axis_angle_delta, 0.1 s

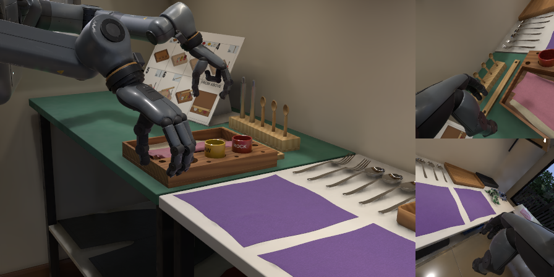R 412 -489 956, 0 -1 -100, 76 -65 0, 55, tips 16 11 124, 27 82 125, 6 83 125, -16 83 121. L 625 125 938, -7 1 -100, -100 7 7, 58, tips 17 -9 124, 27 -83 125, 6 -84 125, -13 -40 67. Base. Camera 296 -1377 1264, 20 94 -29, 98 -21 2

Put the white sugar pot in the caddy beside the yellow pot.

right position: 0.0 0.0 0.0; gripper: 5.6; thumb: 0.0 0.0 0.0; index: 0.0 0.0 0.0; middle: 0.0 0.0 0.0; ring: 0.0 0.0 0.0
left position: -0.6 1.5 0.0; rotation: 0.01 0.25 0.97 2.1; gripper: 5.8; thumb: 0.0 0.0 0.0; index: 0.0 0.0 0.0; middle: 0.0 0.0 0.0; ring: 0.0 0.0 0.0
base: 0.0 0.0 0.0
